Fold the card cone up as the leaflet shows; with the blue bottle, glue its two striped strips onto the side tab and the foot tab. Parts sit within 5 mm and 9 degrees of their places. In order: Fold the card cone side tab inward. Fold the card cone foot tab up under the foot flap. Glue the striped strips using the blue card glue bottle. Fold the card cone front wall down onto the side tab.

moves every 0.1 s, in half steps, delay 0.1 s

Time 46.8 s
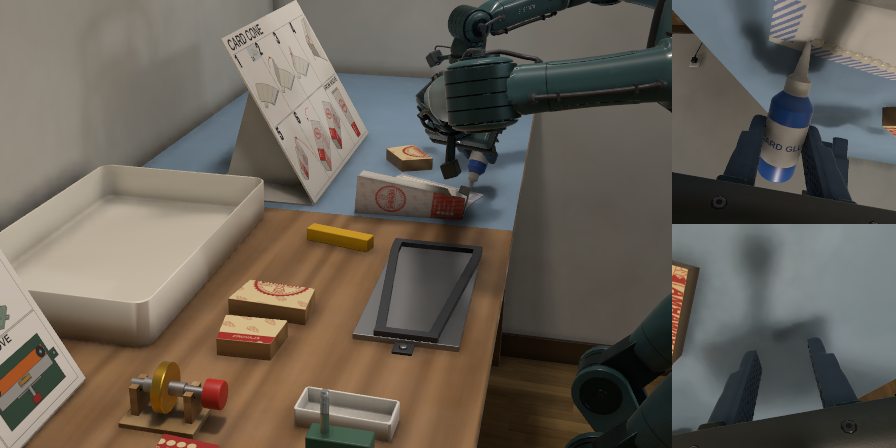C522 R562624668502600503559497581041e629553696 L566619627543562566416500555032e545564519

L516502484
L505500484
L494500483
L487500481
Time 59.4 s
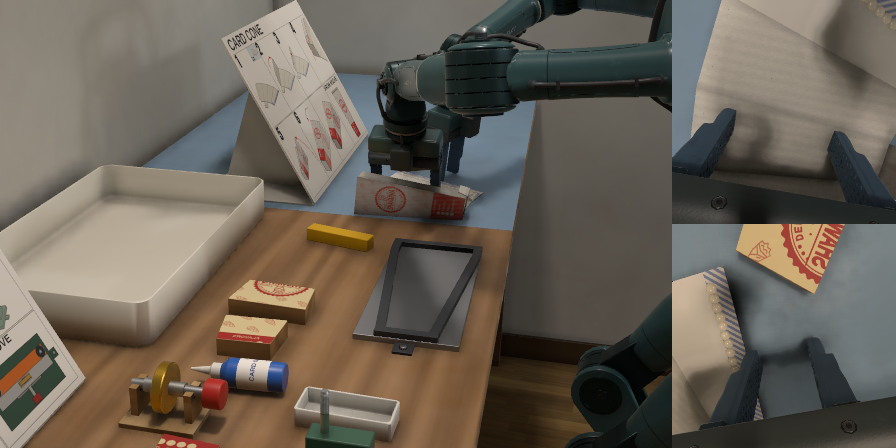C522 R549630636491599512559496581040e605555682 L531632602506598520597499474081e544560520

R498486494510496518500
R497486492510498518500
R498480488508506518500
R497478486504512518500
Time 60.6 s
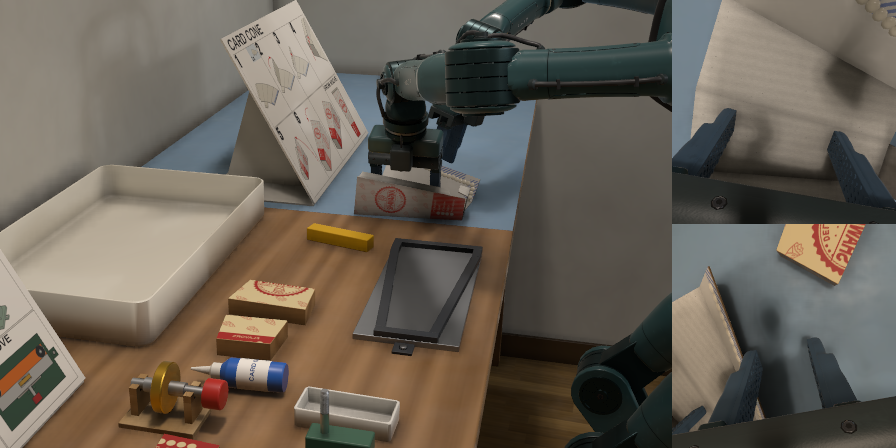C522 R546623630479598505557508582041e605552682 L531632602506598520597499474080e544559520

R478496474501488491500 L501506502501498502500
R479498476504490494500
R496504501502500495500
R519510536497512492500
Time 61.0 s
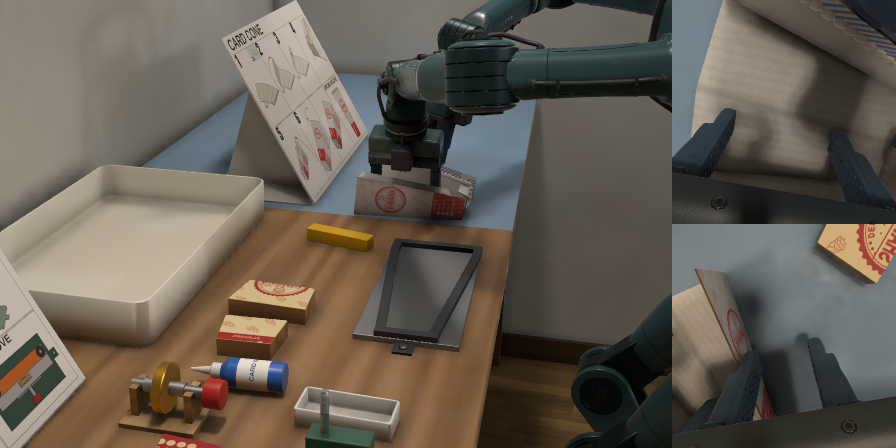C522 R542622625484599505552504586041e601552678 L531632602505598520597500475081e544559520

R532512557492520490500
R531512553492520490500
R519508531
R506504513499504498500
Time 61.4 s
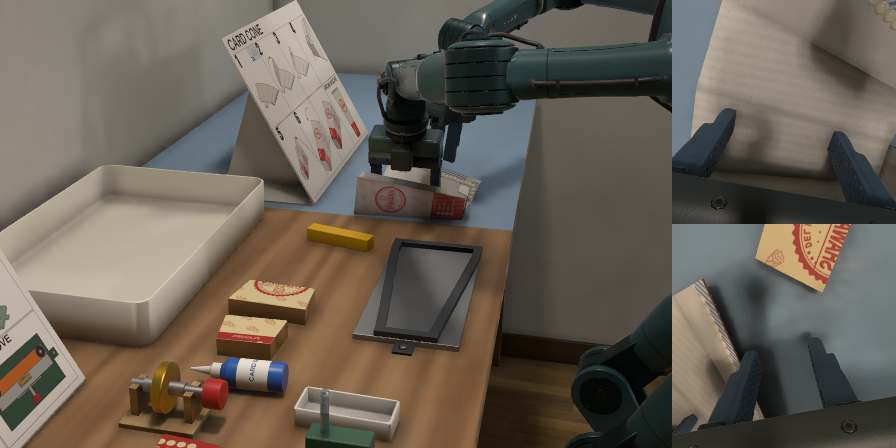C522 R548624636490600503562504578041e606553683 L531632602505598520597500475081e544559520

hold
hold
L501476502
L501442502
L501412502
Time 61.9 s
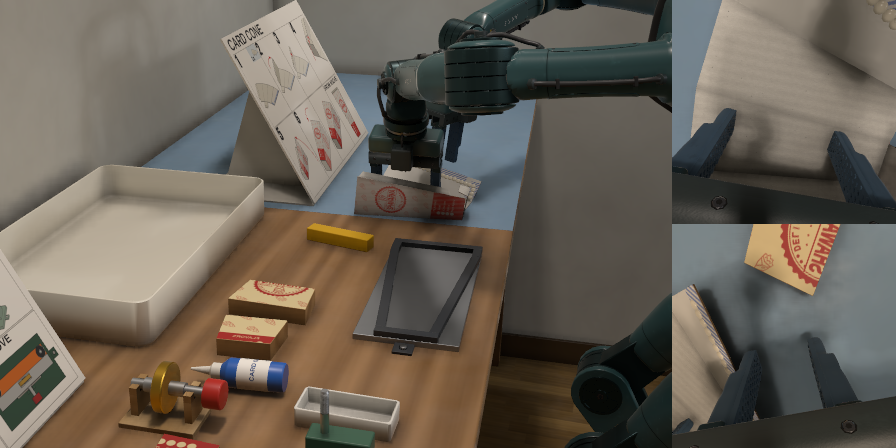C522 R548625636491600503563504578041e608553684 L531629602505598520597500475081e544557519

L501408496
L499432477504496499500
L496464457506490498500e500476445
L496482444506488498500
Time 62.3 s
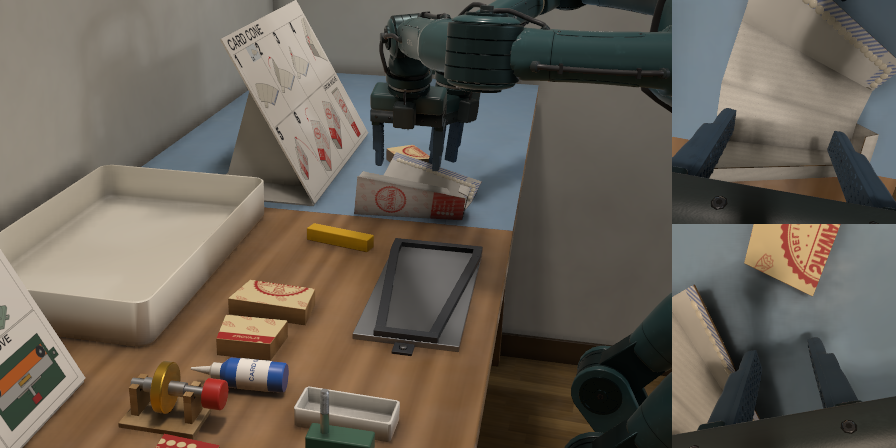C522 R548624636491600503563504578041e608553684 L531614600505598521597501476081e544551516

L495488442506488498500
L491512437
L489538436
L493562460
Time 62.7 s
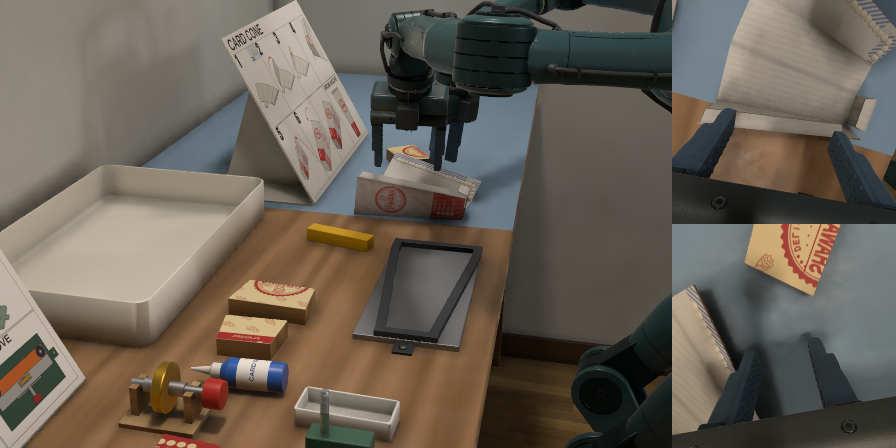C522 R548624636491600503563504578041e608553684 L530613586504597525599500484081e545551499

L499574492
L502574512e496528520
L503560514
L501534508
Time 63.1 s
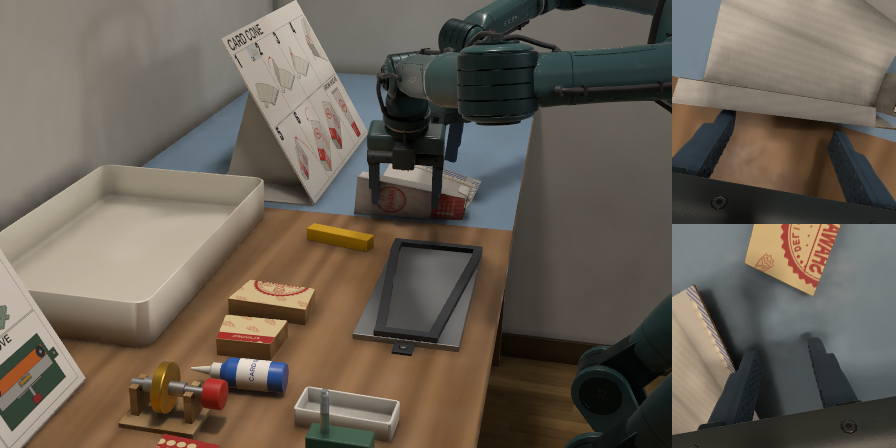C522 R548624636491600503563504578041e608553684 L529626584504597525599500483081e545556499

hold
hold
hold
L500504506504498499500
R499500498 L498508513506494500500
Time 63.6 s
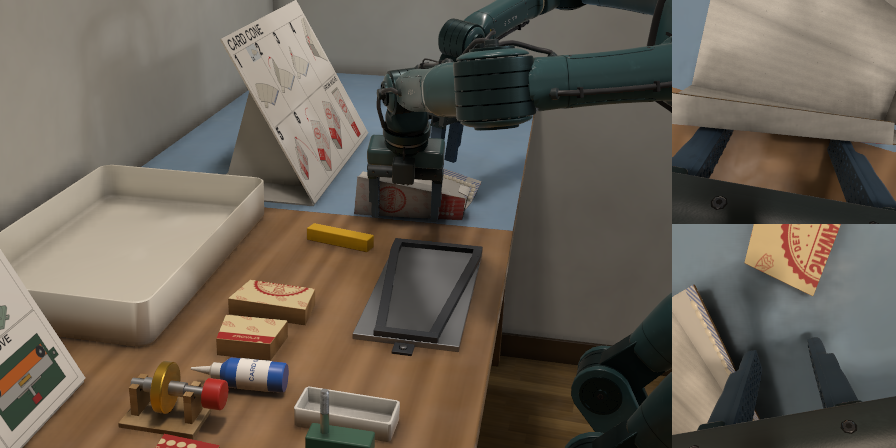C522 R548624636491600503563504578041e608553684 L530630585504597525599500483081e545558501

R493498492504496501500 L500508513
R486494484508490504500 L501504508500498500500
R484490478508488504500 L499502503487500500500
R486490477508490504500 L500502500473500503500
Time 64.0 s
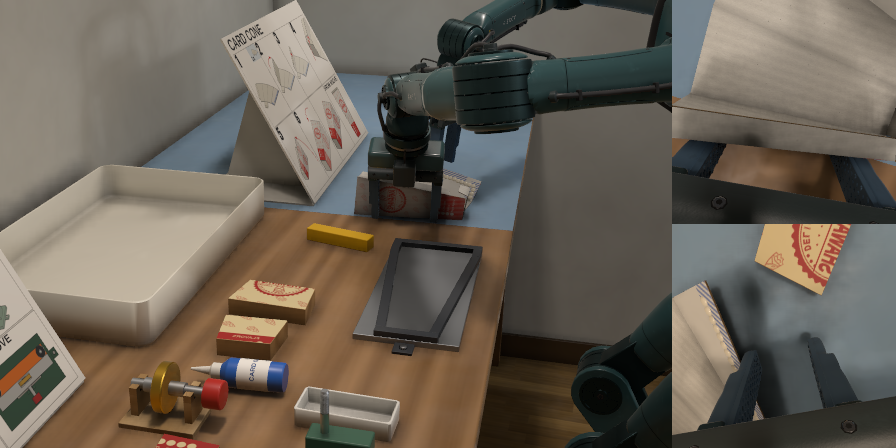C522 R547624634489599505560502580041e605553682 L530631588504596527599500486081e545559502

R485490474506490504500 L501500504466500505500
R483494468504488505500 L501502504468500507500
R481500464503488503500 L501502502480500505500
R480502467499488503500 L500500500492500501500
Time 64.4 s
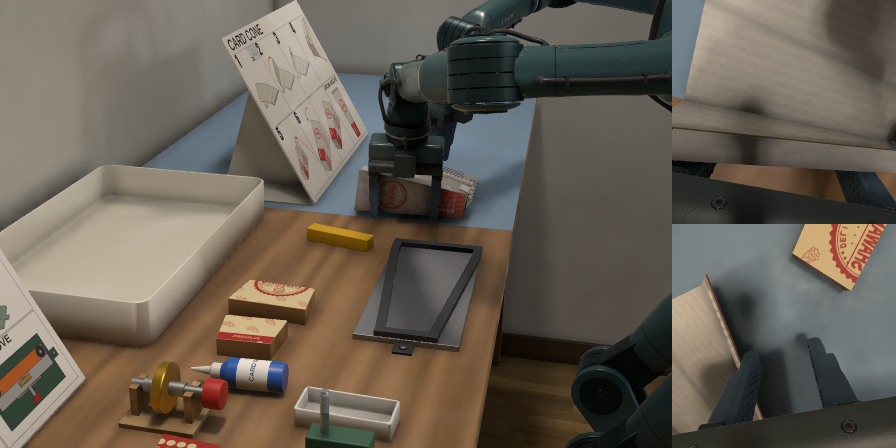C522 R543622628485599509553500585041e600551677 L529632588500600505599500486081e544556514

R483506474490484508500
R488508485480484511500
R496508495484490508500
R499504498493496504500
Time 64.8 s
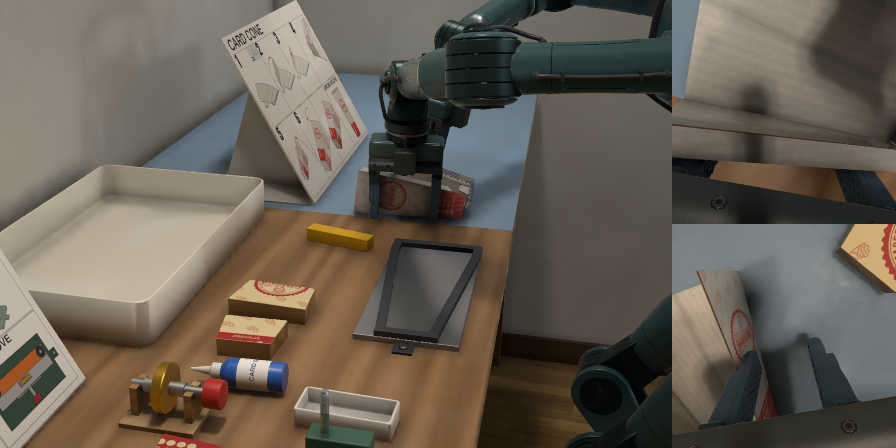C522 R540623624481598501544508589041e600553678 L529632587501600503599500486081e544556515

hold
hold
R499500498496498501500
R497502497491498503500
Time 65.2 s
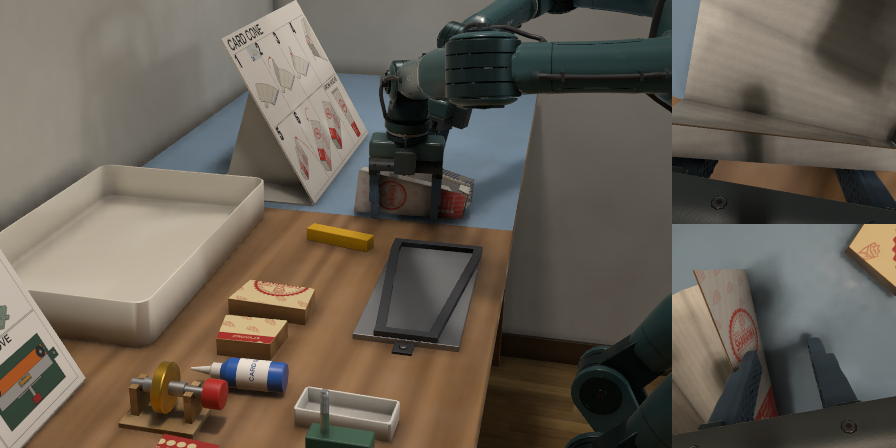C522 R540623624479598497543512590041e602554679 L529632588501600503599500486081e544556515

R497508497482496508500
R497514499479496512500
R498516501487496506500
R497516503504500499500
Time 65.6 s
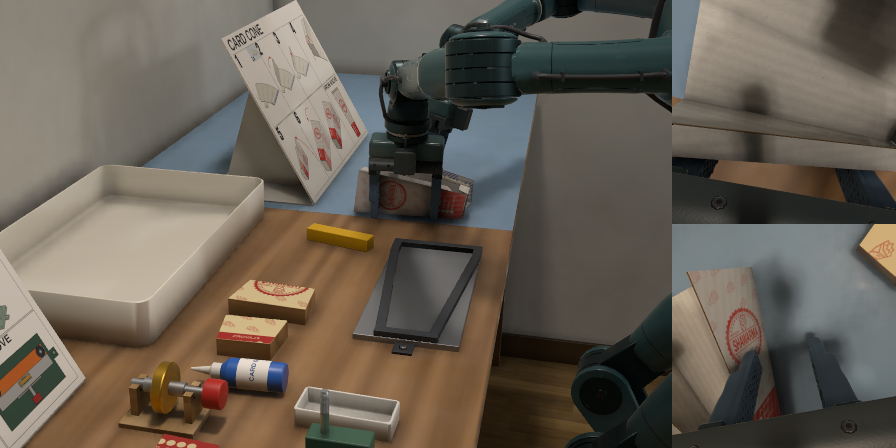C522 R540624623474596486539523589041e606557683 L529632588501600503599500486081e544556515

R497514503516504492500e473490477
R499512504523504488500e464480470
R499510503525504487500e460482463
R501510502525506487500e465490465
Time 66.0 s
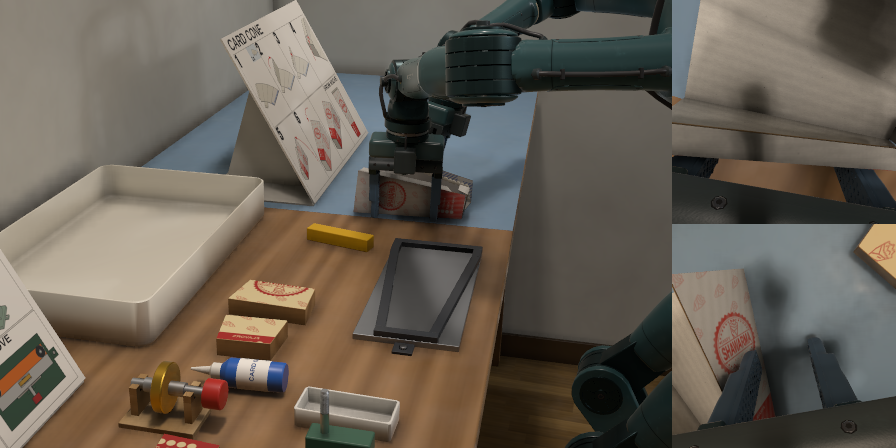C522 R539627624478597494541515590041e602556680 L529632588501600503599500486081e544556515

R501504502516504492500
hold
hold
hold
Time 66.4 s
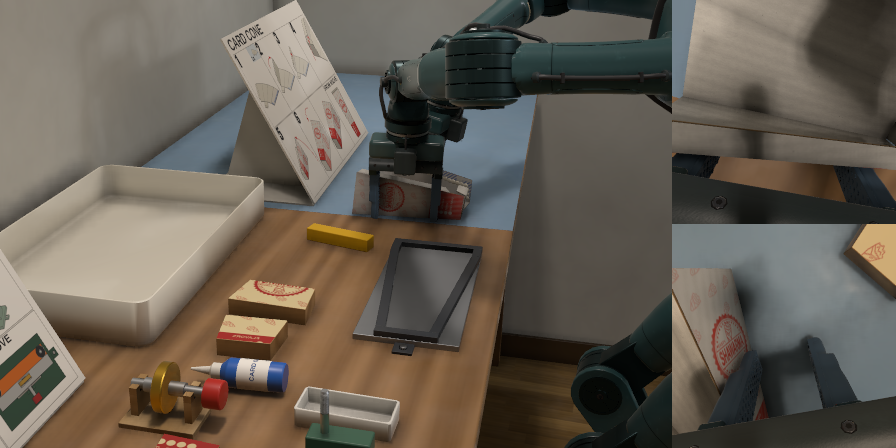C522 R539628624483598506544502590041e597554675 L529632588501600503599500486081e544556515

hold
R497492497499496503500
R496482493498492507500
R492476490495490510500
